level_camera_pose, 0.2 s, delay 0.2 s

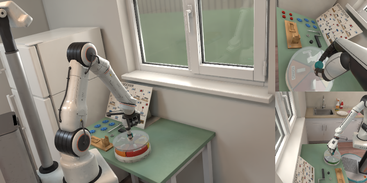R -171 827 1462, -1 100 0, -7 0 100, 15, tips 22 41 177, 21 90 178, 10 64 89, -14 61 80, -31 60 72. Base. Camera 957, -5 36 93, 99 15 0
R457707616499600500493500600015t500500500i500500500m500500500r500500500l500500500 B500500500

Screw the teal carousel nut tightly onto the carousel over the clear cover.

R458707615500600500518500598000t501512497i501492498m500499501l501500500
